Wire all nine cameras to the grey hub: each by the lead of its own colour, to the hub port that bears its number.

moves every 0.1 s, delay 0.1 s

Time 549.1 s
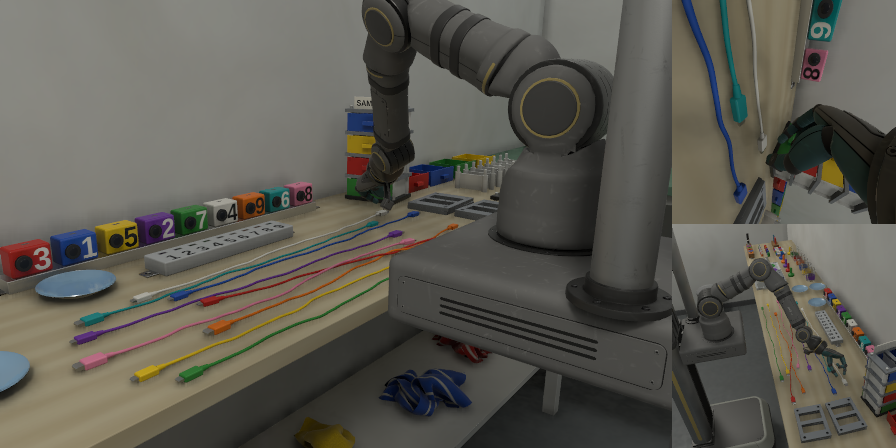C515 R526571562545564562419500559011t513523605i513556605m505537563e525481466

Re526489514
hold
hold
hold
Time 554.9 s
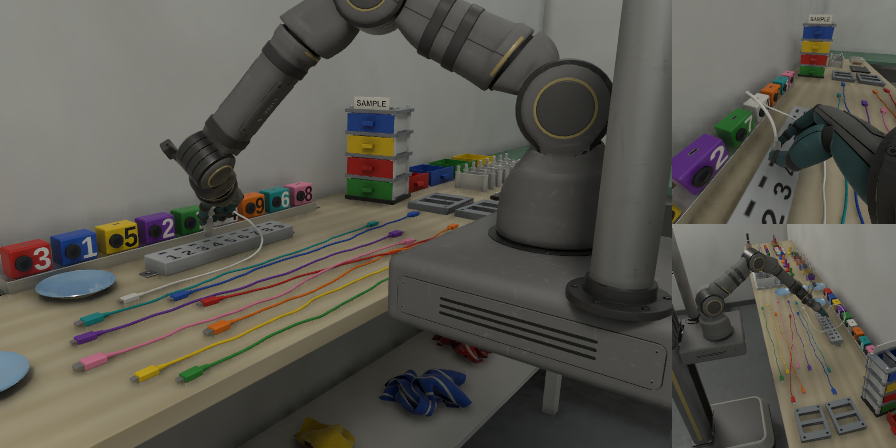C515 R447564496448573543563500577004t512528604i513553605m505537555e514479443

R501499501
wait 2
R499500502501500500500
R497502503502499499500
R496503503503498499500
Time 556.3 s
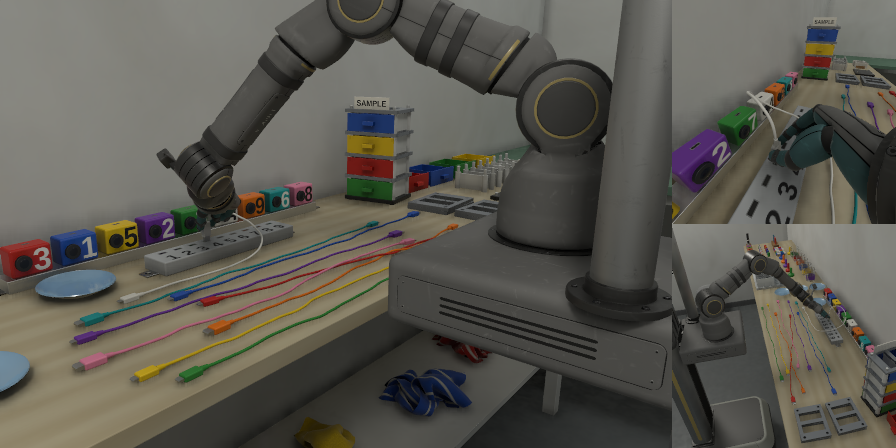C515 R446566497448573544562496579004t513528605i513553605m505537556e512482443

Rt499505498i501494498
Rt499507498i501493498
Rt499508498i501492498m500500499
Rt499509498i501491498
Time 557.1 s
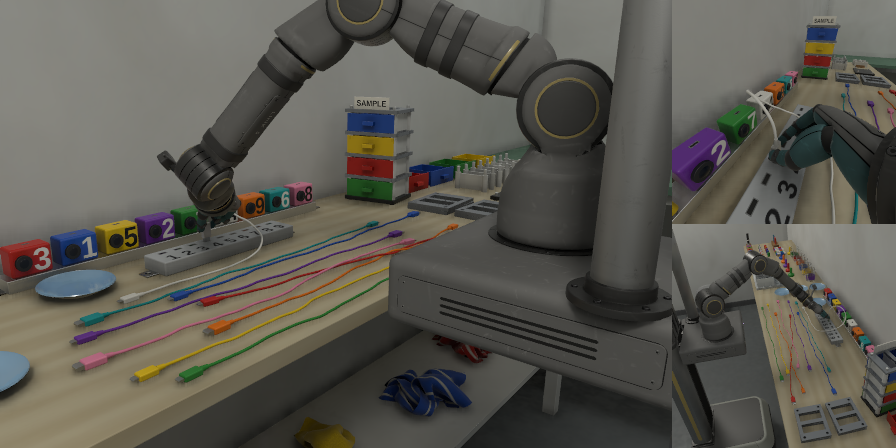C515 R446567497448573545562496579004t513529605i513552605m505538554e512482443

R498502503501498499500
R500502502501498499500t502524490m500500499
R503503499501498499500t503523490
R506504497501498499500
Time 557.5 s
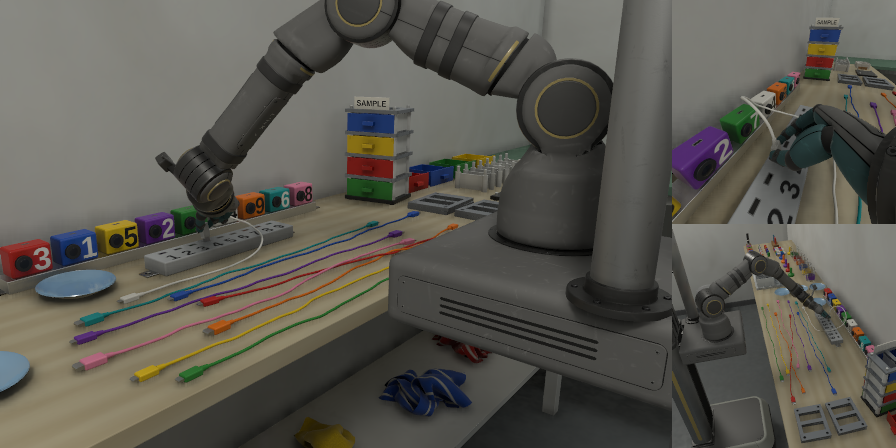C515 R445567497447573544560495580003t512529604i514551605m505538553e511483443

R506504496501498499500
R504504498
R499504502501499499500
R495504505501499499500
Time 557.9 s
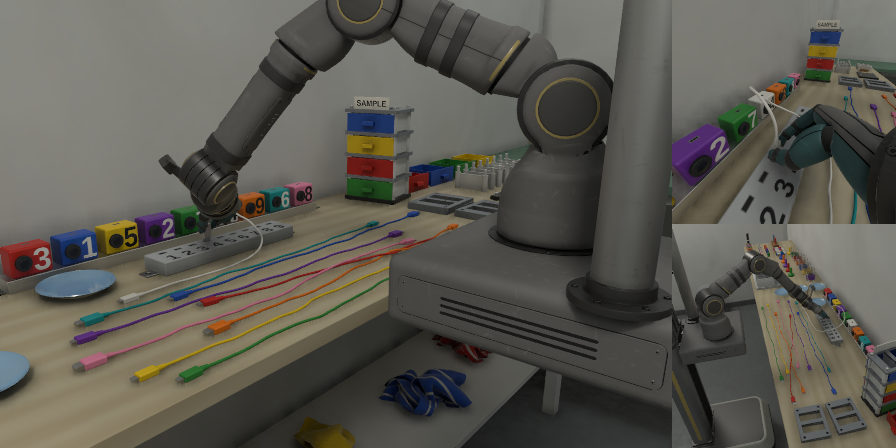C515 R447568496447572544559493581003t514529604i514551605m505538553e512482442

R494505506
R496505504500499498500
R502505500500499498500
R506505496
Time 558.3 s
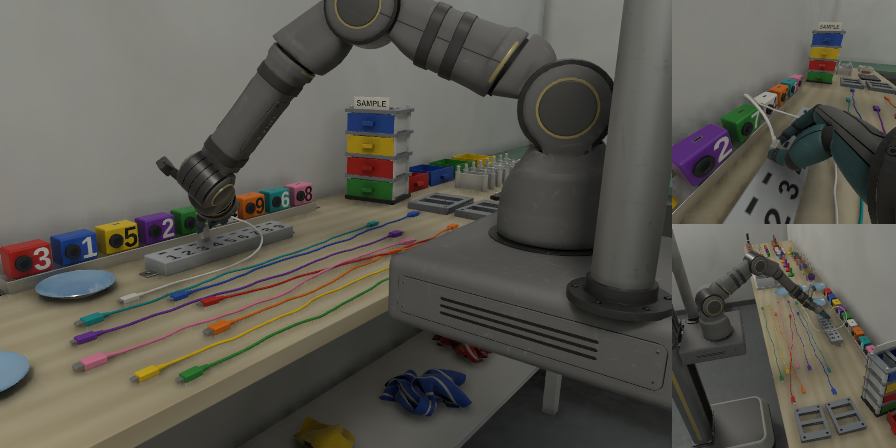C515 R445568497447572545558492581003t514529604i514551605m505538553e511483443

R507506496501499499500
R504506498t499523490
R499506502501499499500
R494505505
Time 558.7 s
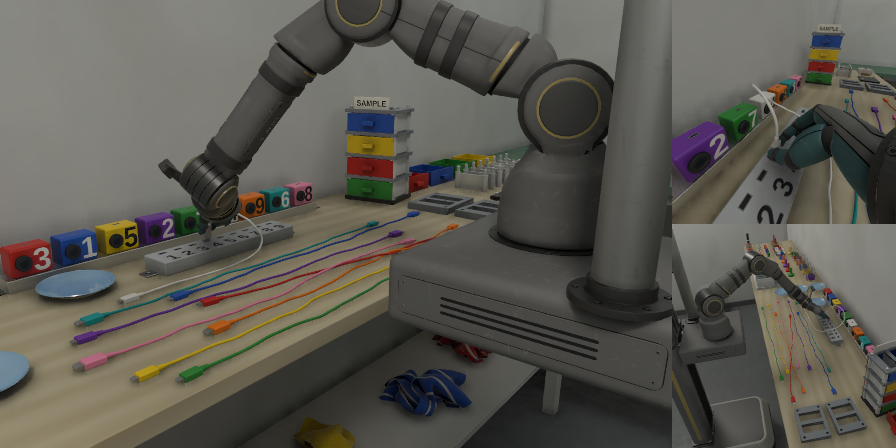C515 R447568496448572545557490582003t515529604i514551605m505538553e511483442

R494506505
R497506503500499499500
R501506500
R503507499
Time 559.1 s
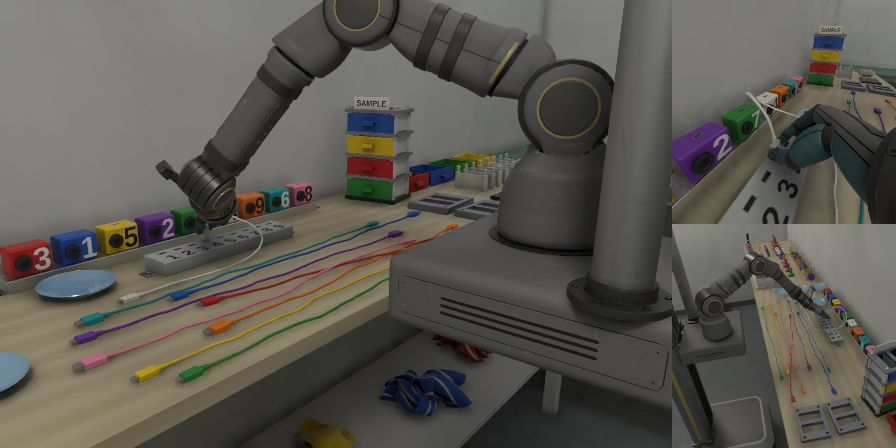C515 R445568497448572546557489582003t515529604i514551605m505538553e511484442

hold
hold
R500505501
Rt497523490
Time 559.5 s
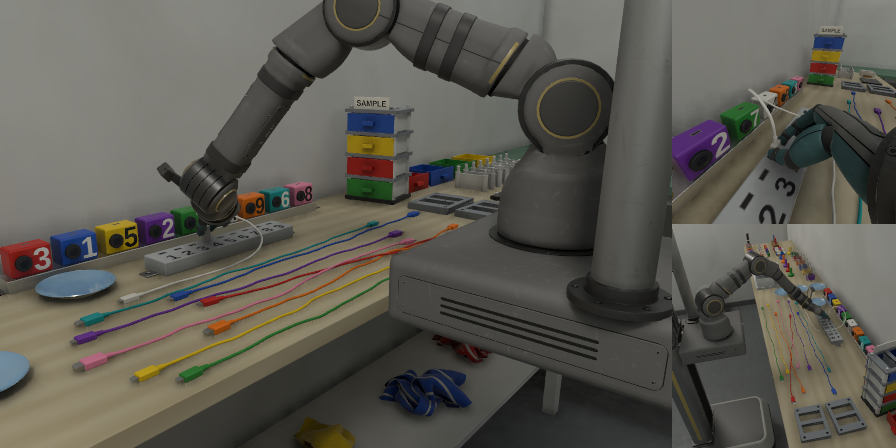C515 R446569497448572545556489582003t515529604i514551605m505538553e511484442

hold
hold
R501505501500500499500
R502505500
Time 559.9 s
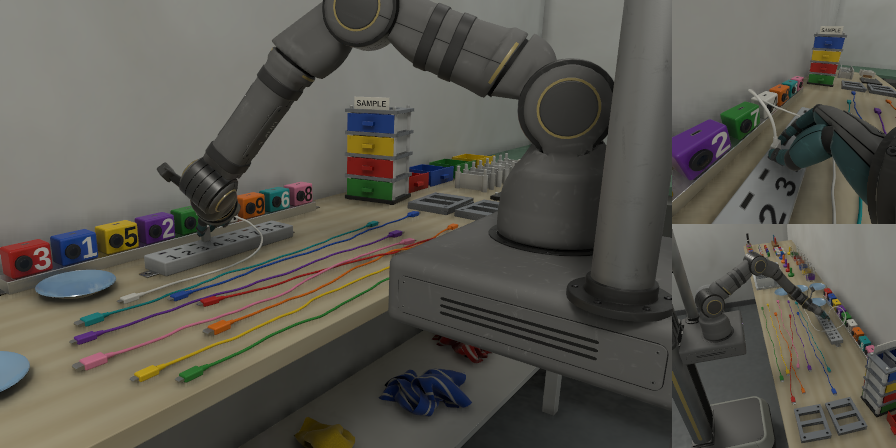C515 R446569497448572545556489582003t514529604i514551605m505538553e511484442

hold
R502506501
R500506502500499499500
R499506503
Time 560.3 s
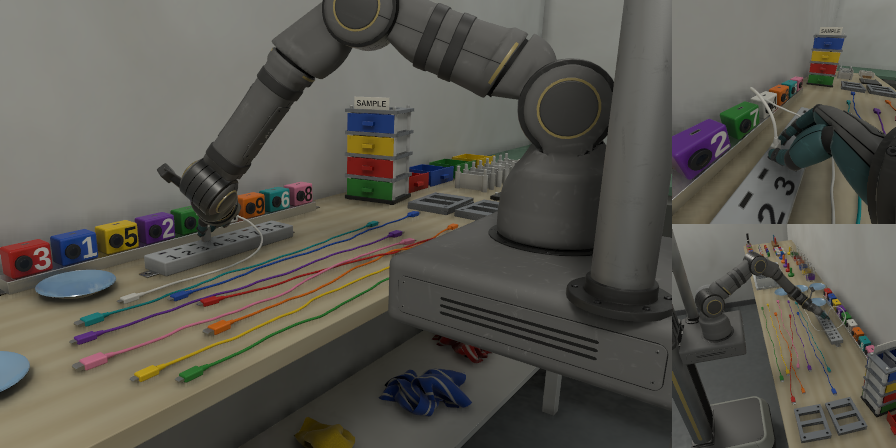C515 R446569497448572546556488582003t514529604i514551605m505538553e511484442

hold
R499506503
R500506502
R501507501500500499500
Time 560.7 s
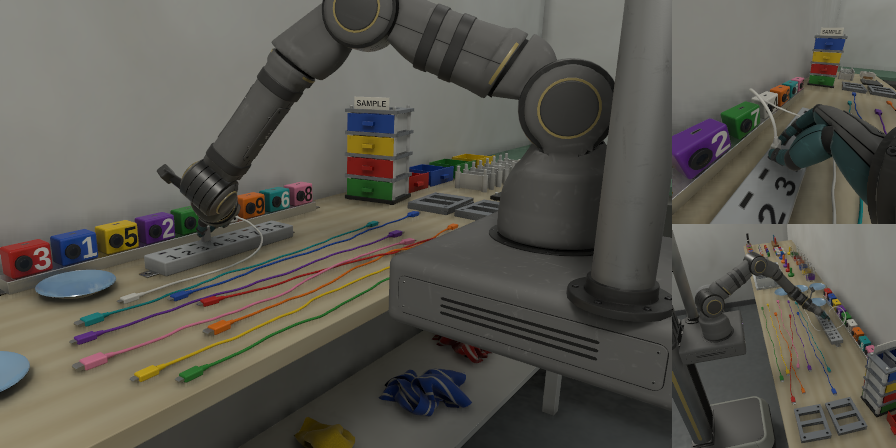C515 R446569497448572546555488582003t514529604i514551605m505538553e510484442

hold
hold
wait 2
R500503502t498512496i502488496
R499500501500500500500t499500500i500499500
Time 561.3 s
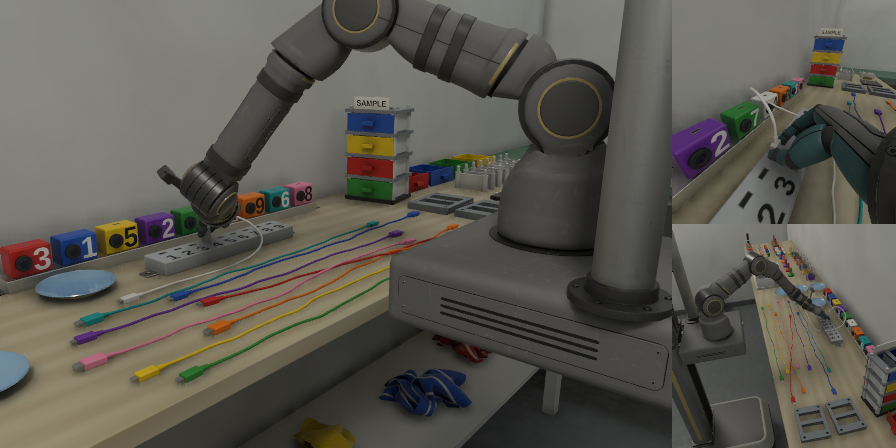C515 R446569497448572546555487582003t514529604i514552605m505538553e510484442

R499498502t500499500i500501500
R499498502499500500500t500499500i500501500
R499496502496503501500t500498500i500501500
R499495503492506502500t500498500i500502500
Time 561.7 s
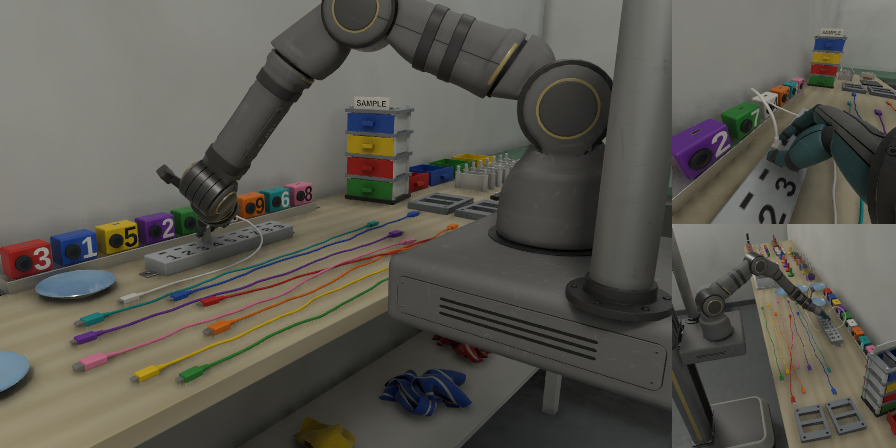C515 R446569497448572546555488582007t514527605i514554605m505538553e510484442

R499494503489508502500t500497500i500503500
R499494504488508502500t500497500i500502500m500500501
R500496502491506501500t499497500i499500500m500499505
R500497502m500500505
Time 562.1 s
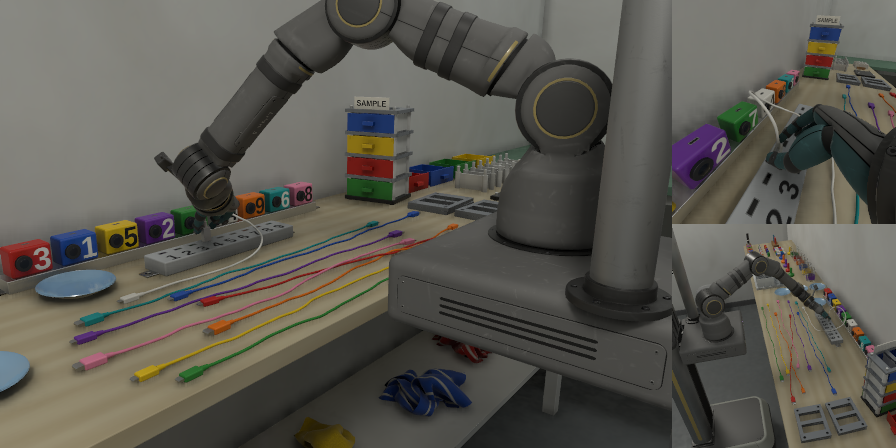C515 R446568498450576542562497579011t514524605i514556606m505538553e512483444

Rm500500505
Rt499500500m500501503
Rm500500502
Rm500500502
hold
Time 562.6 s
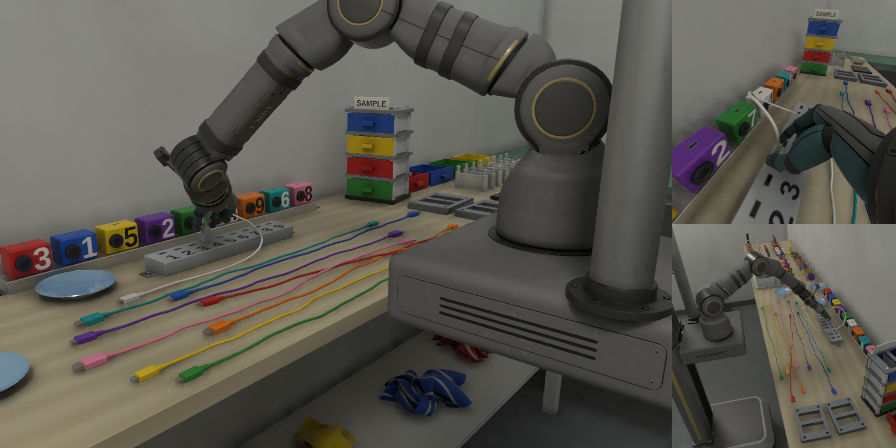C515 R445567498451577541563500577012t513523605i513556606m505537560e512483445

R500500501m500500502
R499499501
hold
R501498500m500499501
R505493497500499500500
R509487494500498501500
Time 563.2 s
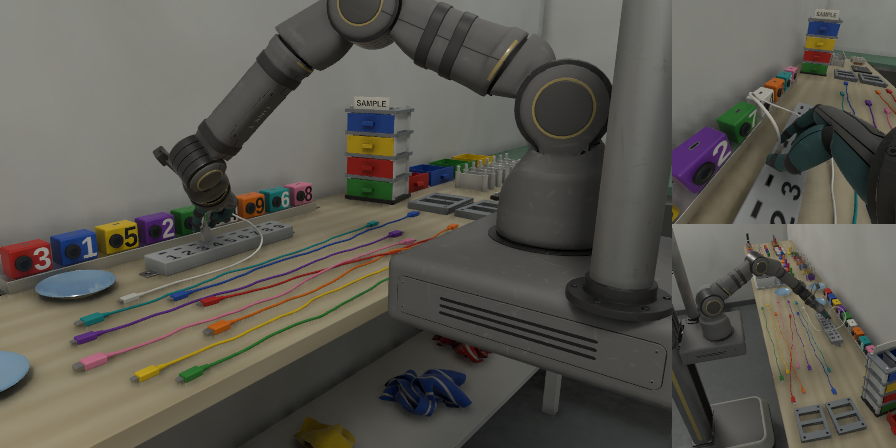C515 R445567498451577541563500577011t513523605i513556605m505537562e512483445

R517475487500494503500
R523465480501489505500
R527457470502483508500
R527455461502478509500
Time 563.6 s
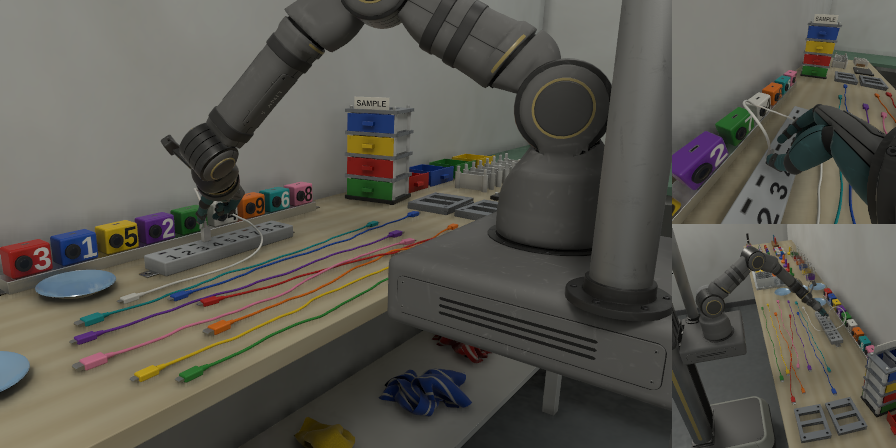C515 R449561495447575539559501580011t513523605i513556605m505536562e517474443

R520461452502474510500
R510470444502471509500
R498482439502468509500
R488492435502466509500
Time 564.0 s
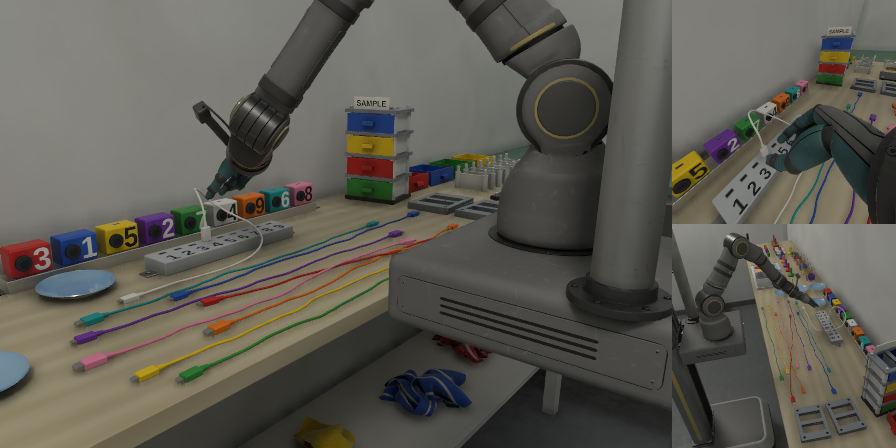C515 R455548481431568525537503593011t513523605i513556605m505536562e530458437

R479501436501463509500
R473508436501461508500
R468515440500458507500
R465521442500455507500
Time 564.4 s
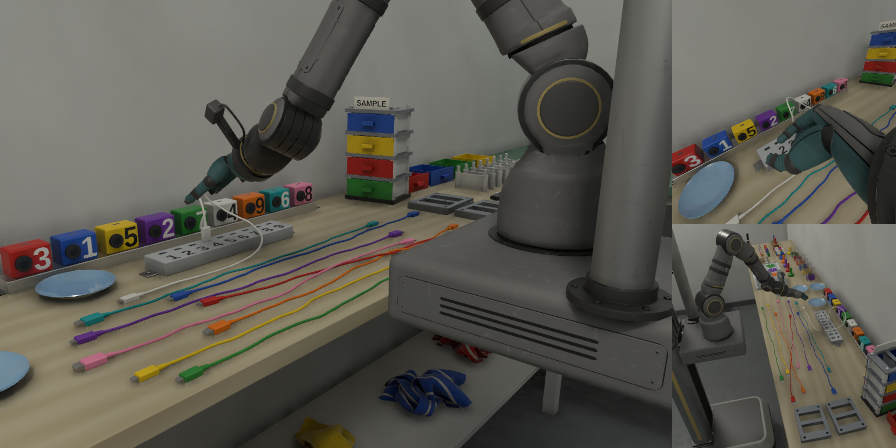C515 R449546460421561498500503600011t513523605i513556605m505536562e533456434

R462528446499453507500
R461533450498452507500
R464538457497455506500
R469541465497461506500
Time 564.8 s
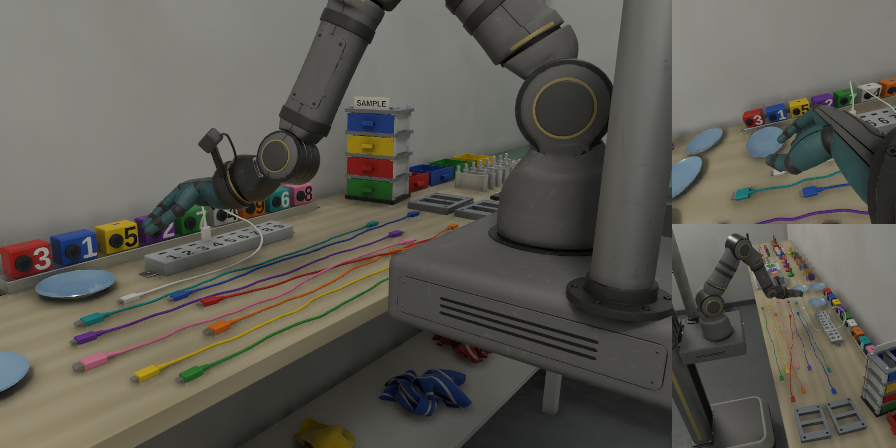C515 R438554441426555461454501589011t513523605i513556605m505536562e526463440

R478541475498471504500
R485538485498481503500
R492530493499489502500
R496521497
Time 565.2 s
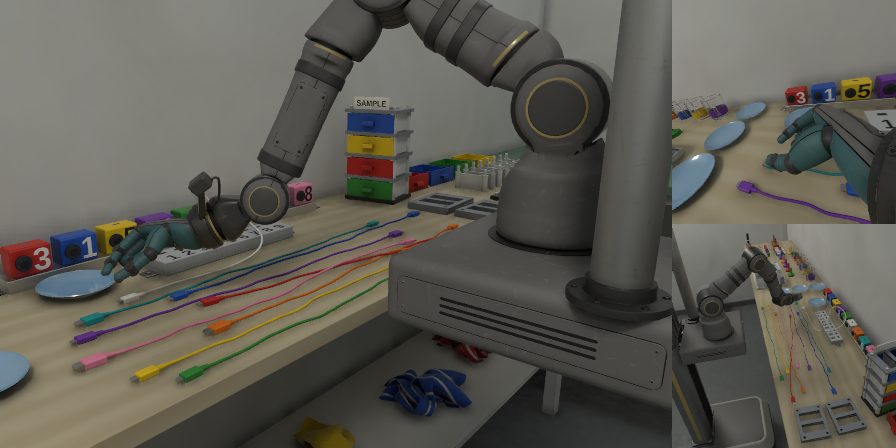C515 R430567430444551435425501566011t513523605i513556605m505536562e516480451

R499512500500498501500
hold
hold
hold
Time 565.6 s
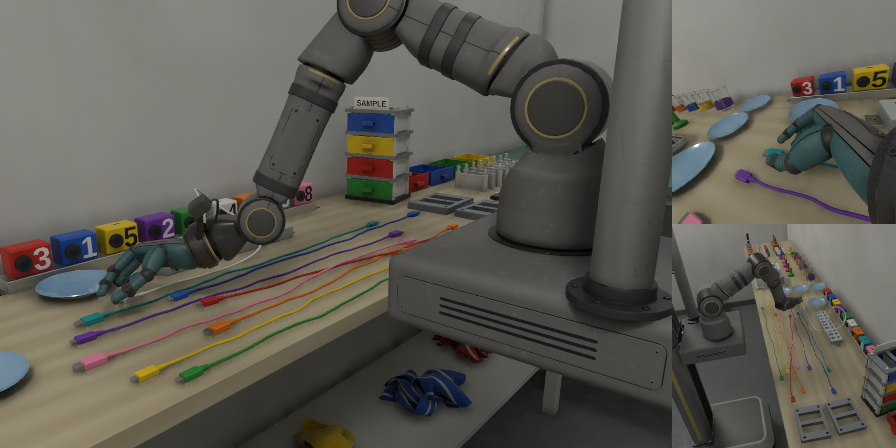C515 R430571429445550433423500563011t513523605i513556605m505536562e515483452

hold
R497502501t500499500i500501500
R494505501
R491509500
R489513500
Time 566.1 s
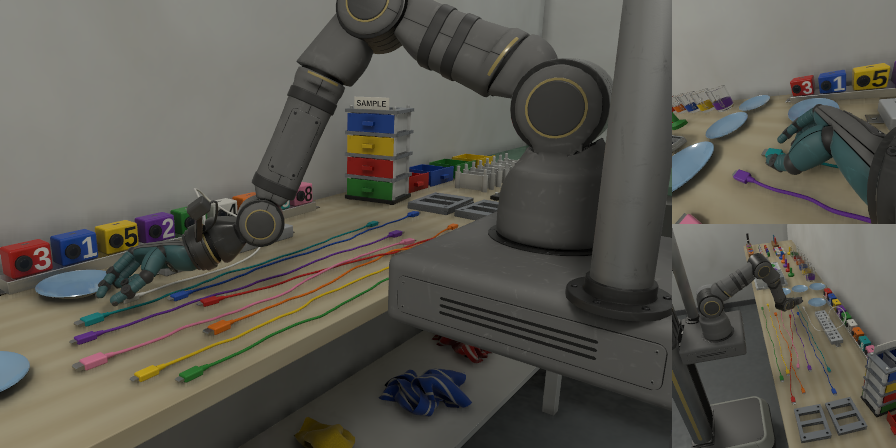C515 R429572430445550433423500563012t513522605i513556605m505536562e515484452

R489514500
R492515499
R495512499
R497509499
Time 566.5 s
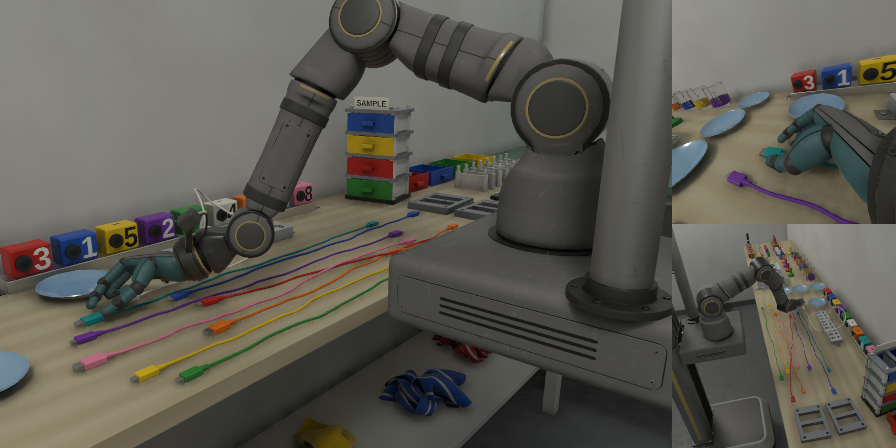C515 R425576429445550433423500563012t513522605i513556605m505536562e513488452

R499505500
hold
hold
Ri499501500
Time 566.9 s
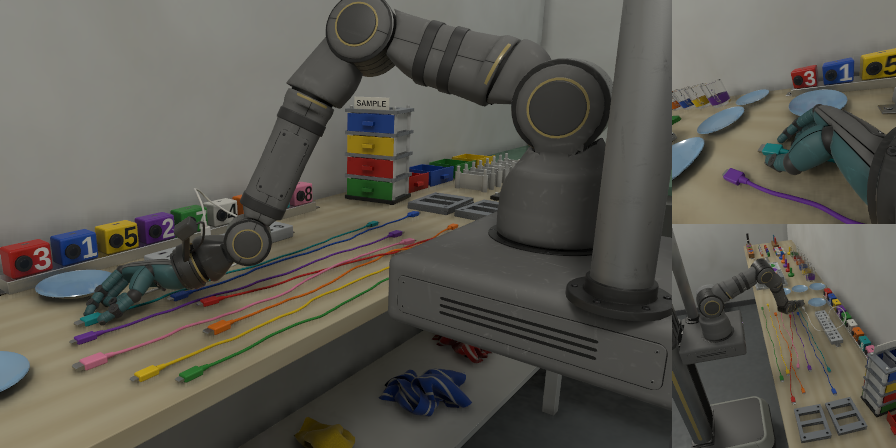C515 R425578429445550433423500563012t514522605i513556605m505536562e512491452

hold
Rt498500500
Rt498504500i499498500
R500501500t499506500i500495500
Rt499506500
Rt499506500i500494500
Rt499506500i500494500
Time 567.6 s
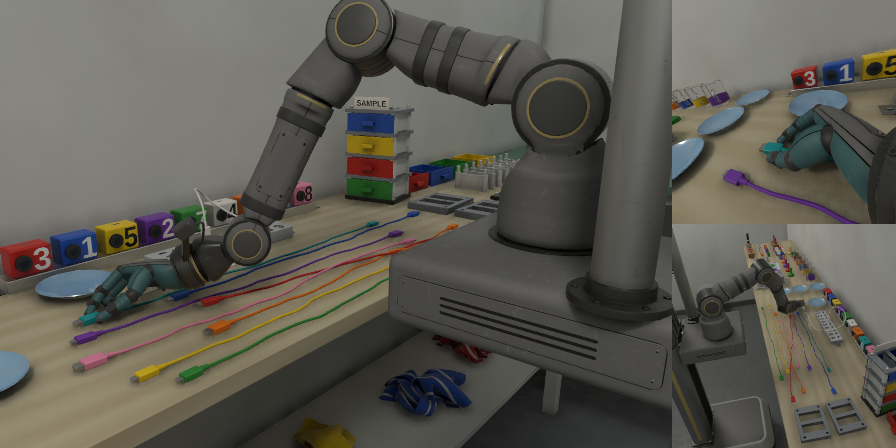C515 R424578429445550433423500563006t514526605i513553606m505536562e512491452

R500499500t499503499i500497499
R501495500t500507497i501493497m500500499
R503484502503498500500t500511496i502489496m500500497
R506471506507496501500i501490497
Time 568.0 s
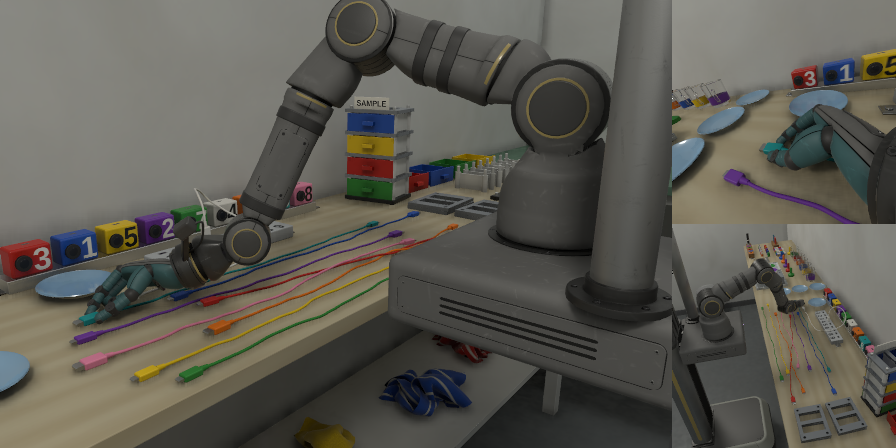C515 R425578429445550433423500563004t513527605i513552605m505536562e512490452

R512459514515493502500t500506498i501494498m500500497
R519451521521489502500t500505499i500495499m500500497e525451493
R527450528527486503500
R533451535530484503500t501506498i501494498m500500498
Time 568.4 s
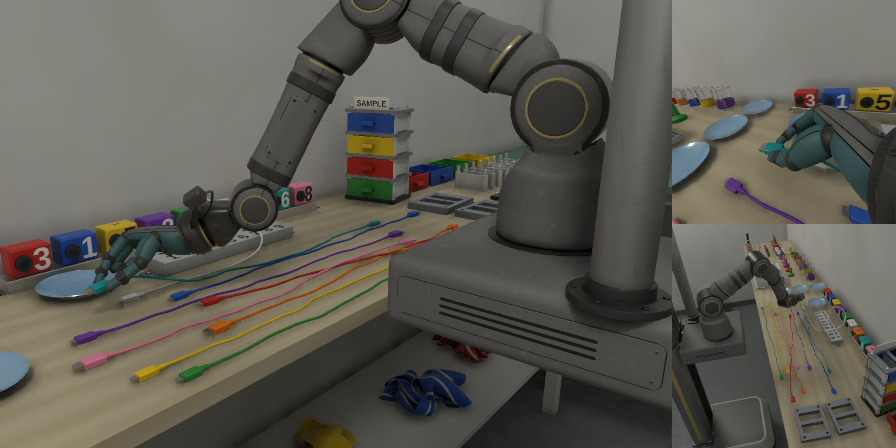C515 R428566433449559437418489556005t513527605i513552606m505537558e516480451

R537455539532483503500t501507498i501493498m500500498
R539457542533482502500t501508497i501492497
R539461544534481501500t501510497i502491497m500500498
R539464546534480501500t501511497i502490497m500500498
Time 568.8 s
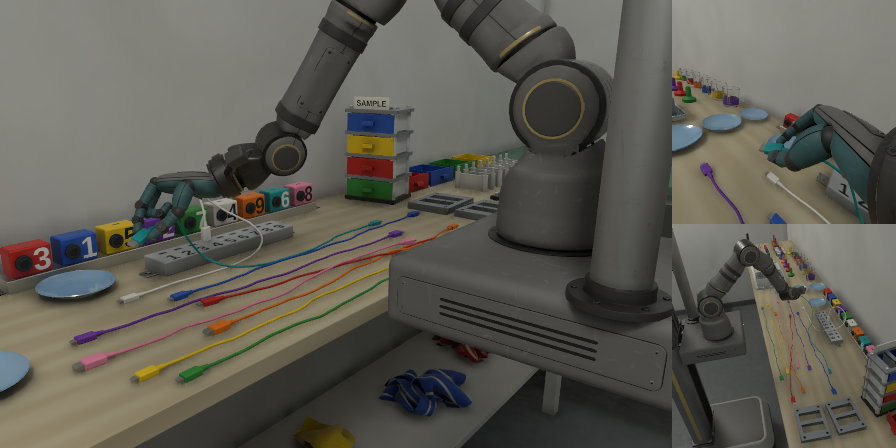C515 R439553445457576452411471534004t513527604i513551605m506537556e528465450

R538470550534479501500i502489497
R537475553534479500500m500501498
R535481556534478500500i501489496
R533486558534478499500
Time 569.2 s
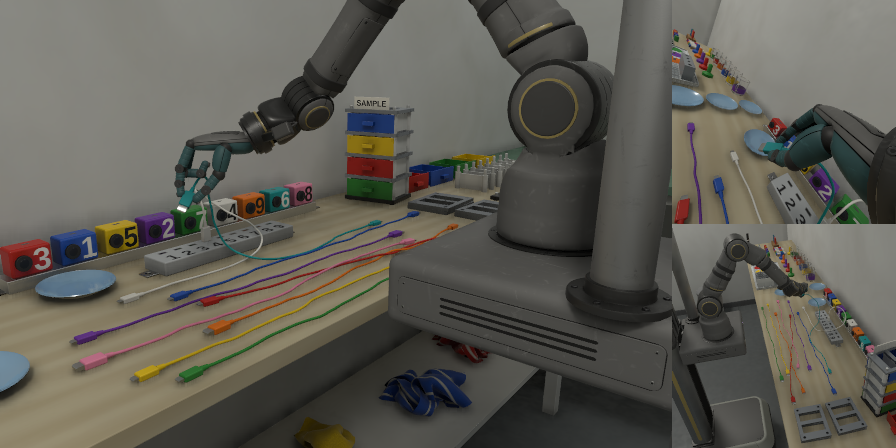C515 R451544461464590474407463501004t513528605i514551606m506537553e539457448

R532491560533477499500t501508498i501493498
R530495561533477499500t501505499i501496499m500500501
R527501562533476499500m500500502
R522508560533475499500
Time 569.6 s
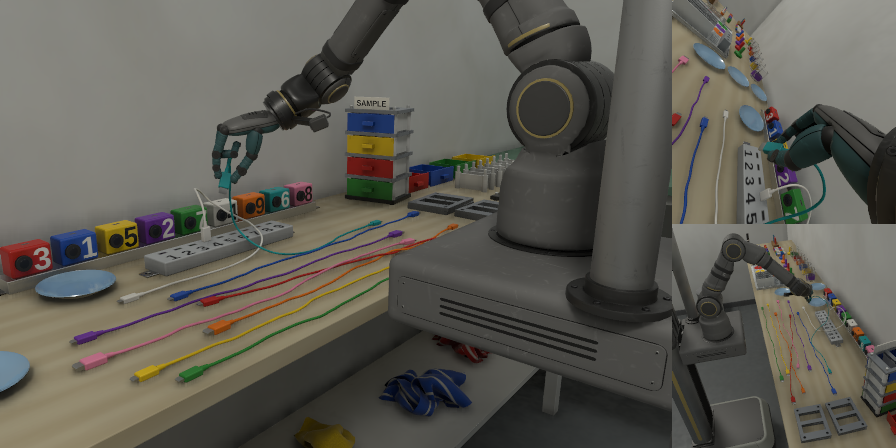C515 R460541480467594499411469466005t514527605i513552606m506538553e543456450

R513520556533475500500m500499502
R503531550532475500500
R493541542528477500500t500506498i500494498
R486546533524480500500t500507498i500493498
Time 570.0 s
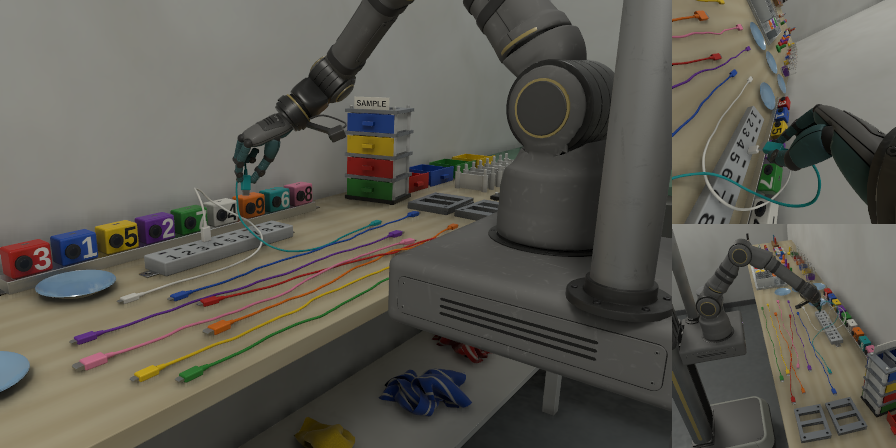C515 R464547498464591523424486436005t514527605i513552606m506537555e540460456

R483544524517486500500t501508498i501492498m500501499
R484538517512491501500t501509497i502491497
R487527511t501510497i502490497m500501498
R491518507t500509497i501491497
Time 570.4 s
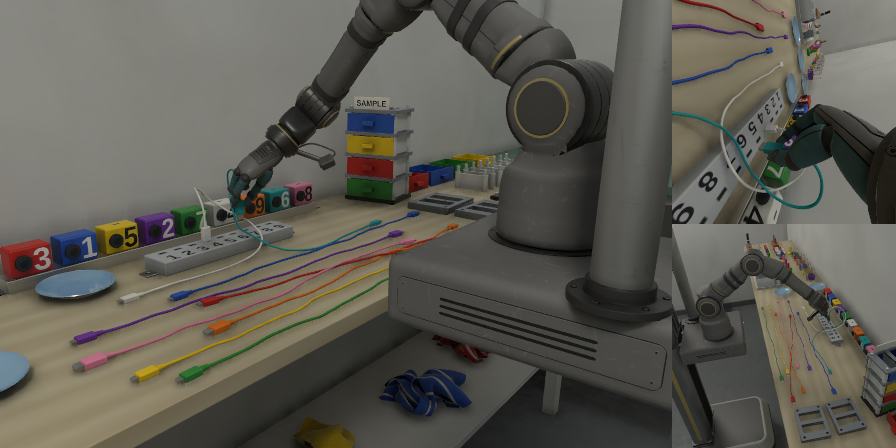C515 R459560506459585533436499423004t514528605i513552605m506538554e533471464

R495510505t500508498i500492498
Rt500505499i500495499
R500501501500500500500m500499501
Rm500499502
